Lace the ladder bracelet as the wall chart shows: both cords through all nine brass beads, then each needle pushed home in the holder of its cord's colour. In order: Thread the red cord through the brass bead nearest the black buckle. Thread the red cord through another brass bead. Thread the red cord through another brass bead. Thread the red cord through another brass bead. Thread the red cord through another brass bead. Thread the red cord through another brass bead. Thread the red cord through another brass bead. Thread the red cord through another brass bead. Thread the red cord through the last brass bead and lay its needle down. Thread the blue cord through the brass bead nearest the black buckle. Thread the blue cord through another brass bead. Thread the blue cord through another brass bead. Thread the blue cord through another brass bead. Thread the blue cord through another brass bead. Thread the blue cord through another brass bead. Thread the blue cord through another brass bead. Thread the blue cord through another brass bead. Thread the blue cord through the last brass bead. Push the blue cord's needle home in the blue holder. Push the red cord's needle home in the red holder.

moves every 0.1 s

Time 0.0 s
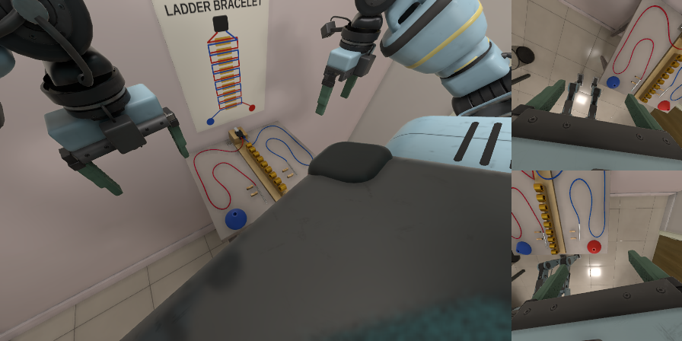C552 R554564355500600499574500567110e615542323 L457560296500600500574500567110e408518237 E458552

hold
R500497500 L500497500
R500489500e500491499 L500489500e501498501
R500480500501500501500e501483499 L500479500501500501500e503494501
R500475500e502478498 L501475499e505489499
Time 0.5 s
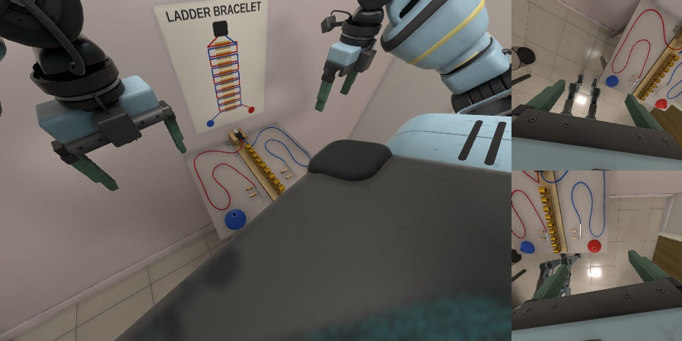C552 R553562356499600500574500567110e614542324 L456557297499600501574500567110e408520239 E458552

R501480499e502479498 L501480499e505488498
R500482499e502479498 L500482500e505486497
R500486500e502480497 L500485500e504486497
R500485500e503478496 L500485500501500501500e504486497
R500484500501500500500e504475496 L500484500e505485496
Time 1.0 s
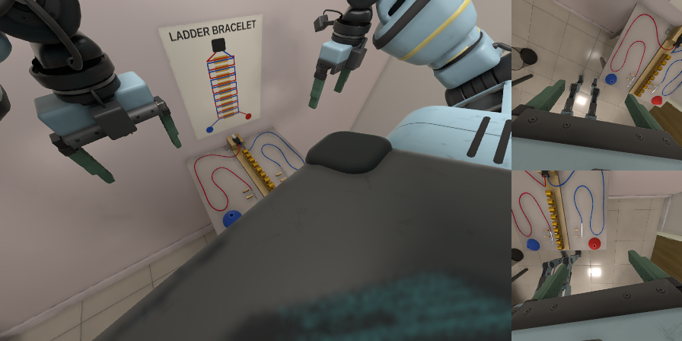C552 R549562360499600500574500567110e611540327 L452558301498600502574500567110e406523241 E458552

R500483500e505470494 L500483500500500500500e507484495
R500485500499500500500e506461492 L500486500499500499500e508484494
R499491501e506454490 L499493501e508487494
R499500501499500499500 L499503501499500499500e504498497
L499506501499500499500
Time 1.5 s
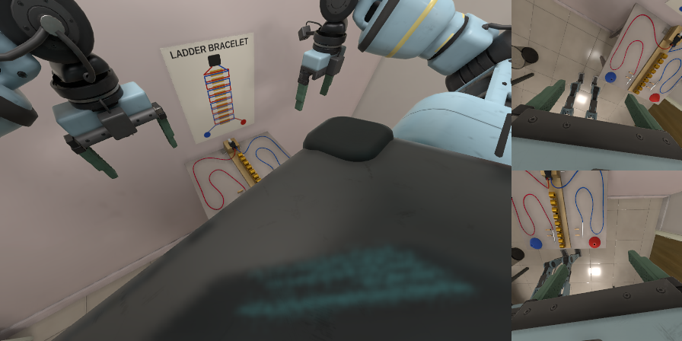C552 R543569367500600499574500567110e608531330 L446565308500600500574500567110e404528245 E458552

hold
R500498501
L501497499
hold
R500499500 B499497498
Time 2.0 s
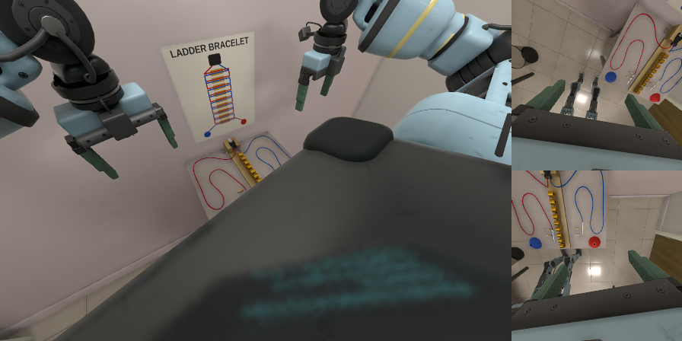C552 R543569366500600500574500567110e608532330 L446564308500600500574500567110e404528245 E458552

B498492496
B497487493
B496482491
B495478488
B494474486
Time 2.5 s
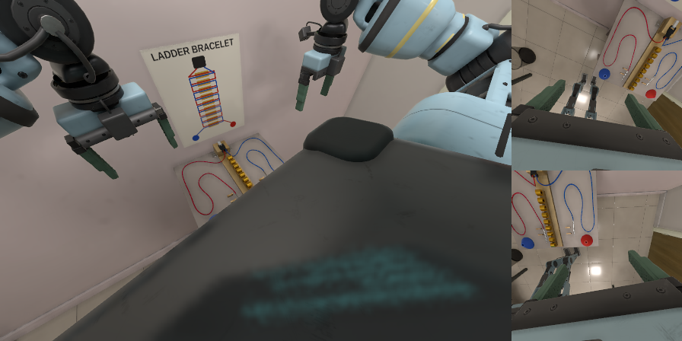C552 R543569366500600500574500567110e607532329 L446564308500600500574500567110e403528244 E458552

B494470484
B493468483
B492466482
B491464481
B491463481
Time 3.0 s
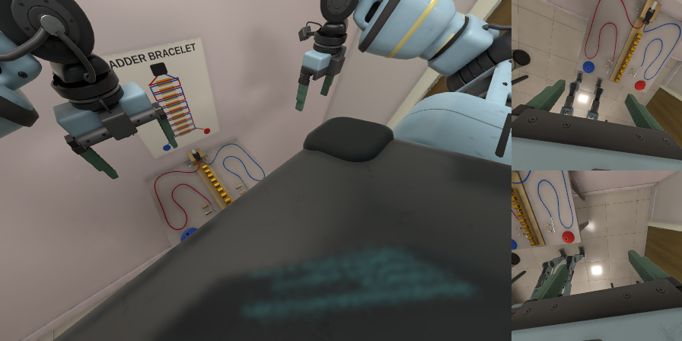C552 R543569366500600500574500567110e606532329 L446564308500600500574500567110e402528243 E458552

B492464481
B492465481
B492466481
B492468483
B493471485
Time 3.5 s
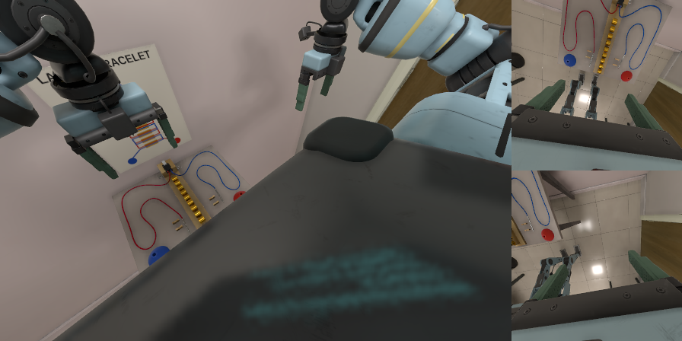C552 R543569366500600500574500567110e606532329 L446564308500600500574500567110e402528244 E458552

B494475487
B496479488
B497483491
B497487493
B498493496
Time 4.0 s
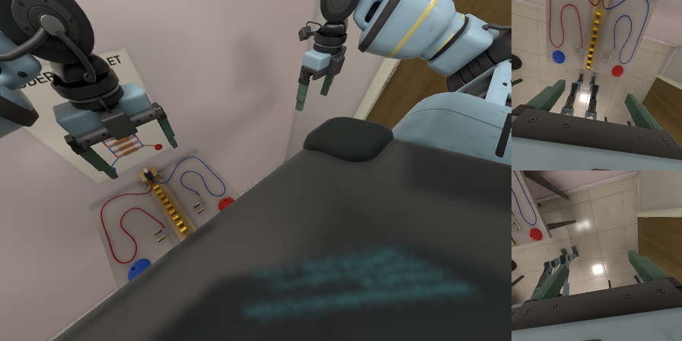C552 R543569366500600499574500567110e607532329 L446564308500600500574500567110e403528244 E458552

hold
hold
hold
hold
hold
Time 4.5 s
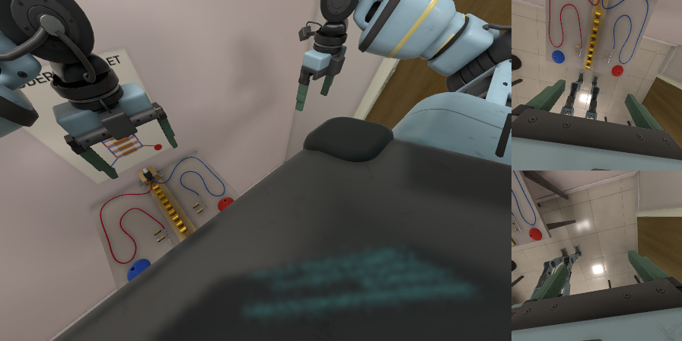C552 R543569366500600500574500567110e608532329 L446564308500600500574500567110e404528245 E458552

hold
hold
hold
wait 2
E504499
E523493
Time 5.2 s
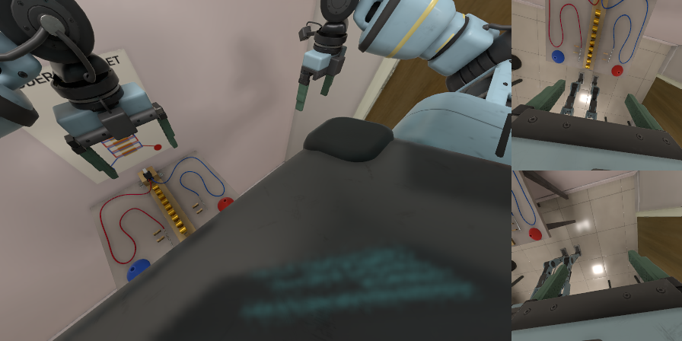C552 R544569366500600500574500567110e609532329 L447564308500600500575500567110e404528245 E458552

E555484
E589475
E613468
E621465
E610468
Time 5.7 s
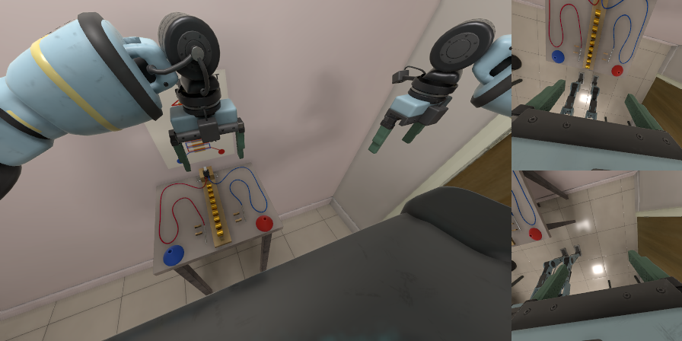C545 R598571333500600500596500528110e641534271 L486567322500600500596500528110e420530284 E483545

E583476
hold
hold
hold
hold
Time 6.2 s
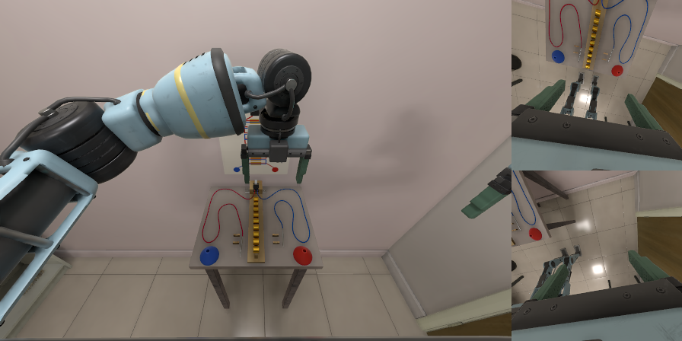C540 R624573300500600500600500500110e647536229 L513569322500600500600500499110e439532304 E500540

hold
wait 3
L501501499499499499500
L504501497498499497500
L506502495496498495500
L509503493494496493500
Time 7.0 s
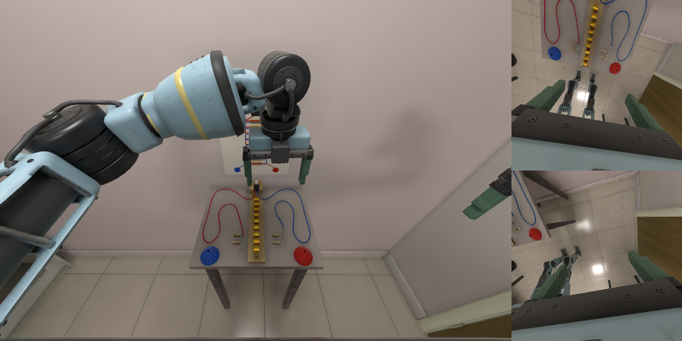C540 R624573300500600500600500500110e647536229 L514569321504600497600496501110e439534305 E500540

L512503491492494491500e496507501
L515502488490493489500e495508501
L517500486488491487500e494511501
L519499484485490486500e494515502
L521495484482488485500e493517501
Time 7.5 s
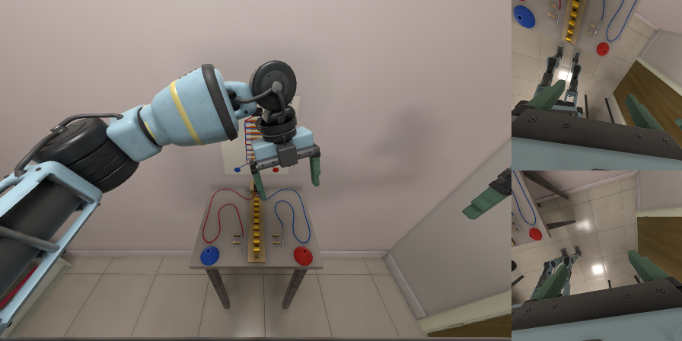C540 R624573300500600500600500500110e647536229 L523570314527594479595477518110e436539305 E500540

L522491484479486483500e492520501
L523484485476484483500e490520500
L522481487473483483500e490523500
L520475491470482482500e489525499
L517468496466480482500e487526497
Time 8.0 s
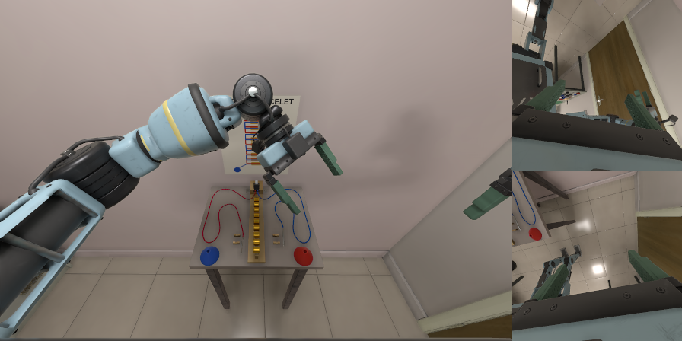C540 R624573300500600500600500500110e647536229 L535560307563563455574468559110e431551305 E500540

L513464503462480483500e487528496
L508461512459480483500e487529494
L502459522455480483500e486531493
L494459532452481483500e486531491
L486464542448482484500e486532489
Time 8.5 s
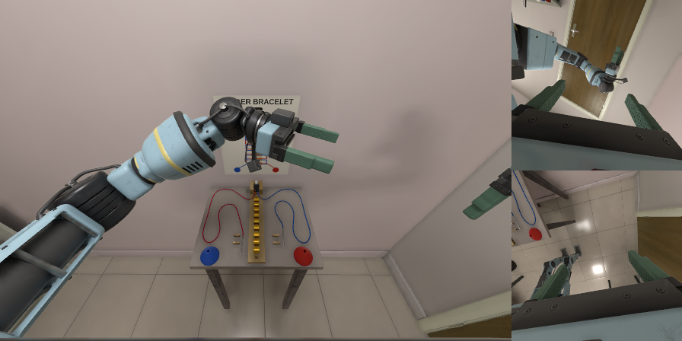C540 R624573300500600500600500500110e647536229 L537539316591501459540515590110e424566302 E500540

L478468552446484484500e485531487
L469479561444485483500e485532486
L460492567442486482500e484533483
L452505571441488481500e484532481
L447521572440490479500e485530479
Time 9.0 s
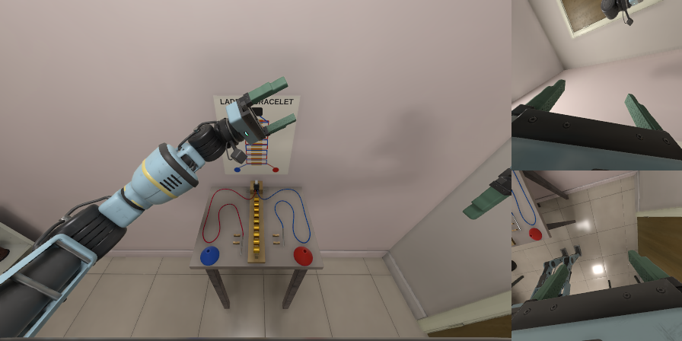C540 R624573300500600500600500500110e647536229 L519530349588454513537582543110e415582294 E500540

L442538570439490477500
L438552564439491476500
L437567554440491475500
L439576543442490475500
L442578532446490477500
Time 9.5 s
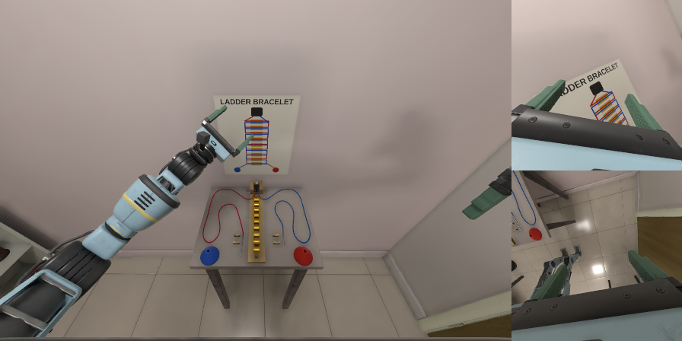C540 R624573300500600500600500500110e647536229 L486561381561473575573556461110e407597281 E500540

L446571523453489480500
L452560515459488485500e491508488
L457554508462490489500e493504492
L463549500464492490500e493501494
L468544492466494491500e492499494
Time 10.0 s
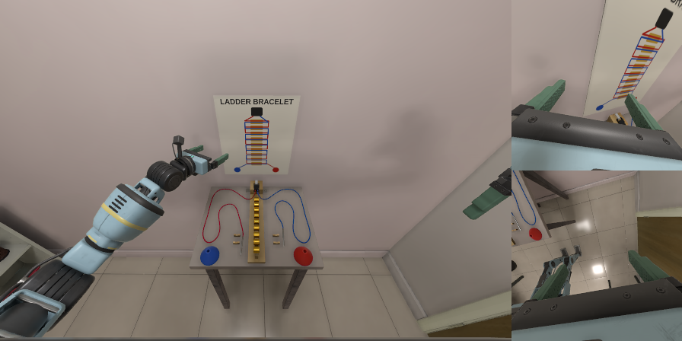C540 R624573300500600500600500500110e647536229 L461594388544524586589496455110e401600274 E500540

L473543484467495491500e492500494
L478537478469497491500e492499495
L482531474470499492500e492499496
L485526471471500492500e493498496
L488521468473501492500e494499496
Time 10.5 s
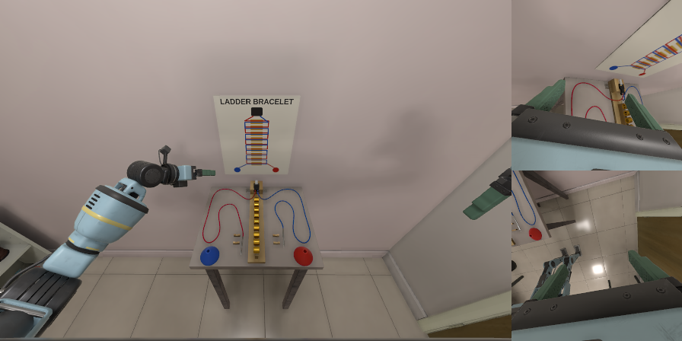C540 R624573300500600500600500500110e647536229 L449613376548561562587459472110e396600271 E500540

L490515467476502492500e493498495
L492512466477504493500e494499496
L493506467479504494500e495498497
L495503468481505494500e495499497
L495500470483505494500e495498497
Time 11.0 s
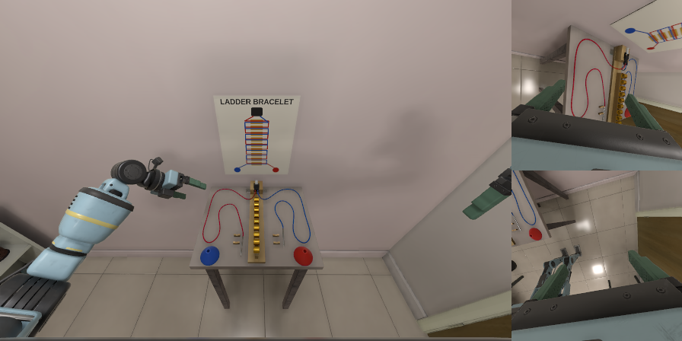C540 R624573300500600500600500500110e647536229 L445618358561573531579440488110e393599269 E500540

L495500472485505495500e495499497
L495497475487505495500e496498497
L495497478489505496500e497499498
L495495481491504497500e498499498
L497497483492504497500
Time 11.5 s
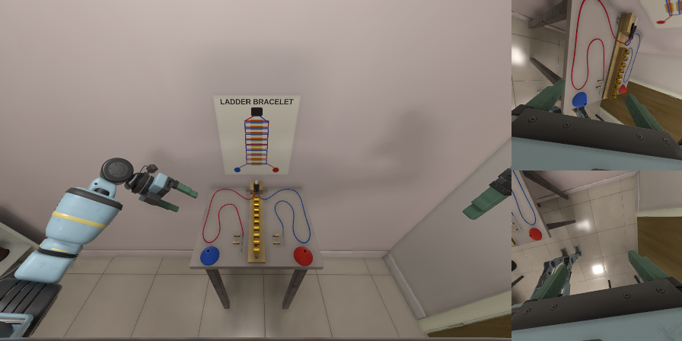C540 R624573300500600500600500500110e647536229 L442617344568572508573432497110e391599267 E500540

L497496487494503497500
L497497490495502498500
L498498493496502499500
hold
L500500499
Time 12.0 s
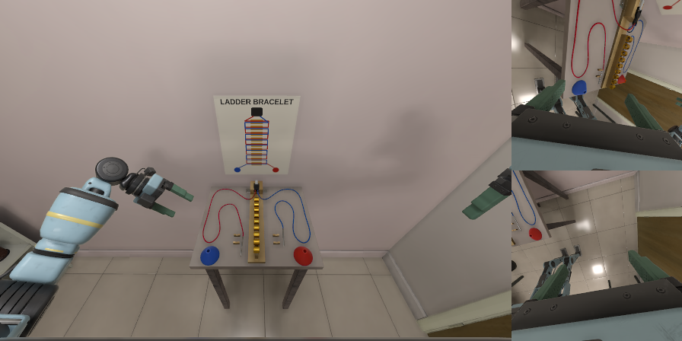C540 R624573300500600500600500500110e647536229 L441615340571570499570429499110e390598267 E500540

hold
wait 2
R500501500
R501503500500501501500
R502507500500503502500
R502511500500504502500
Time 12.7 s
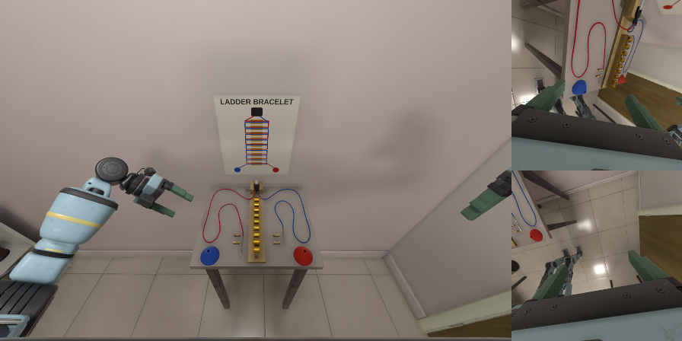C540 R625575300498600500600502497110e647538229 L441615340571570499570429499110e390598267 E500540

R502515501499505503500
R502520502499506505500
R500524503499507505500e499526501
R497528504498508506500e499530505
R493531506497508506500e497535509
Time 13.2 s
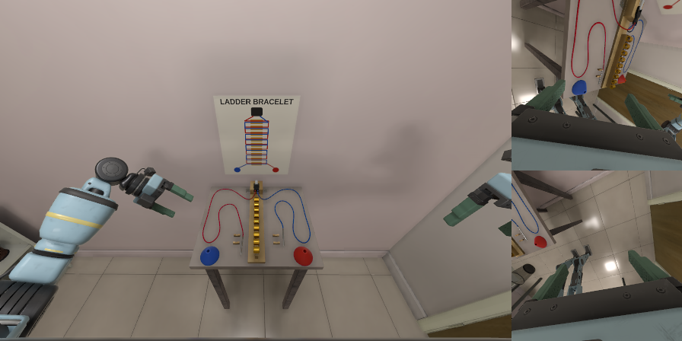C540 R624588301488599498598511484110e648550229 L441615339571570499570429499110e390598267 E500540

R487535509497507507500e495538511
R481536512497506507500e492538514
R475538514496506507500e489539519
R468536517496505506500e485539523
R460535519496503505500e481538528
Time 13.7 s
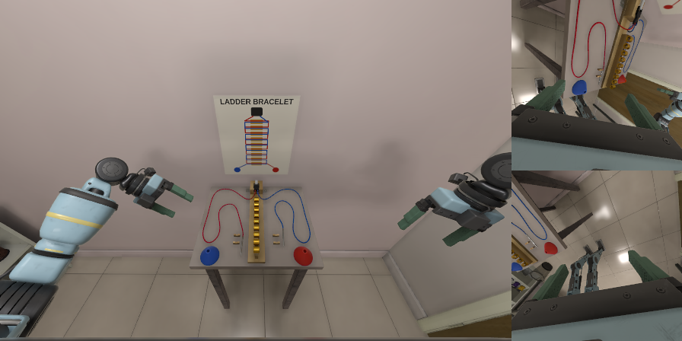C540 R610608309476597492594521473110e642572239 L441615339571570499570429499110e390598267 E500540

R453531521496501505500e477534532
R446529522496499504500e473532536
R441522523497498502500e470527539
R437517522498497500500e467522540
R435512521499495499500e464516541
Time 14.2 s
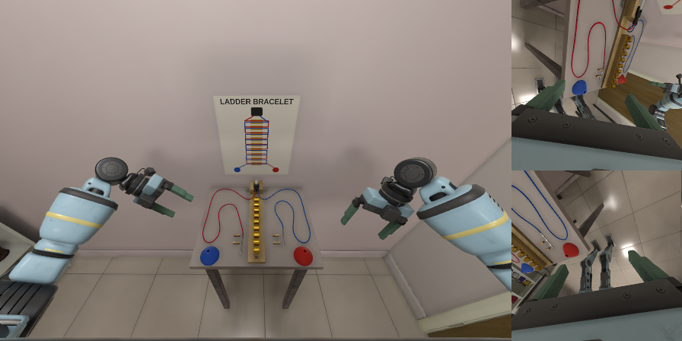C540 R579620321473595485594523475110e627588259 L441615339571571499571429499110e390598267 E500540

R435507519500494497500e462510541
R435503517501494496500e461505540
R437498515503494495500e461500537 L500500500
R440495512504494494500e461496534
R445493509505494493500e462493531
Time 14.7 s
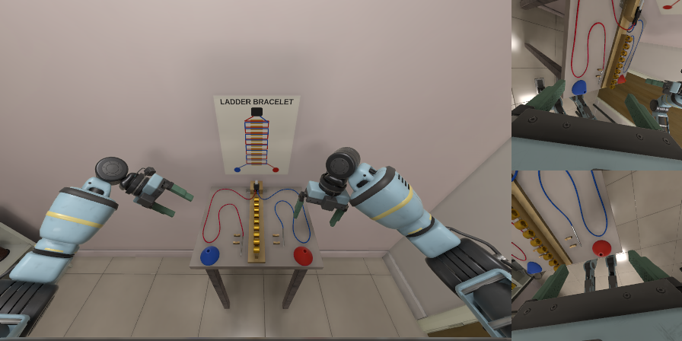C540 R545620329484598486598514487110e606590281 L441615340571570499570429499110e390598267 E500540

R450492506505494493500e464492527
R456491504505495494500e467490523
R461491503506495494500e471489519
R467492502506496495500e475489516
R473493501505497496500e479491512
